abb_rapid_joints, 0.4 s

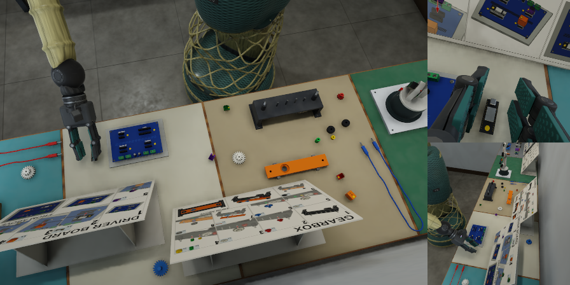R joints 129 21 35 99 63 5 71, 905 2 57, 59 51 -62, 64 -77 -1, 36. Torso joints 416. Base. Camera 955 476 924, -30 -18 -94, -53 85 1
MoveAbsJ [128.8,20.7,35.0,99.0,62.6,5.5,70.5], vmax, fine, tool0;
g_MoveTo 35.8;
Set_torso [416.4];
Set_base [0.0,0.0,0.0];

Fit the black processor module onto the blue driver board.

MoveAbsJ [125.3,23.1,38.5,99.2,59.4,8.6,70.3], vmax, fine, tool0;
Set_base [-0.1,0.0,0.0];
